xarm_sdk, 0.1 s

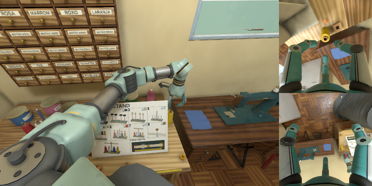R 337 -340 1404, 0 0 -100, 0 100 0, 142, tips 0 -82 147, 71 41 147, -71 41 147. L 620 160 1031, 0 0 -100, 71 70 0, 52, tips 0 34 147, 29 -17 146, -29 -17 147. Base. Camera 97 46 1535, 63 43 -65, 57 -82 0
right.set_servo_cartesian([336.5, -339.5, 1404.4, 180.0, -0.2, 180.0])
right.set_gripper_position(850)
right.move_thumb(0.0, -81.8, 146.7)
right.move_index(70.7, 40.8, 146.7)
right.move_middle(-70.7, 40.8, 146.7)
left.set_servo_cartesian([620.2, 160.3, 1031.1, -179.9, -0.3, 134.8])
left.set_gripper_position(310)
left.move_thumb(0.0, 34.3, 147.0)
left.move_index(29.0, -17.1, 146.5)
left.move_middle(-29.2, -16.6, 146.5)
base.move(0.0, 0.0, 0.0)

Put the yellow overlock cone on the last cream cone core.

right.set_servo_cartesian([336.2, -339.0, 1404.6, 180.1, -0.2, 180.0])
right.move_middle(-70.7, 40.8, 146.8)
left.set_servo_cartesian([619.9, 160.5, 993.8, -180.1, 0.0, 134.8])
left.set_gripper_position(309)
left.move_index(29.1, -17.1, 146.4)
left.move_middle(-28.9, -16.5, 146.6)
